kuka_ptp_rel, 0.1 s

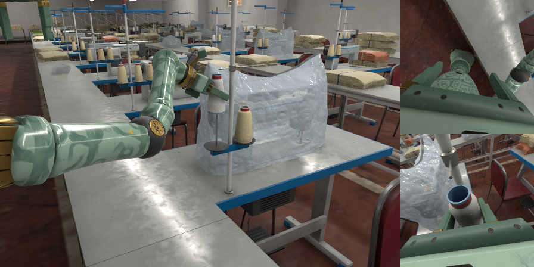R joints 77 22 -32 60 141 101 -158, 734 -423 339, 58 -64 -50, -74 -67 1, 49. L joints 148 0 -103 60 -89 134 -168, 412 -18 538, 0 0 -100, 0 -100 0, 110. Torso joints 329. Camera -205 -643 576, 89 28 -36, 29 -96 -1

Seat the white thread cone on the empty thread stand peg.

R: PTP_REL {A1 -1.28, A2 -0.05, A3 0.26, A4 0.09, A5 -0.08, A6 -1.08, A7 1.14}
R: GRIP(39.1)
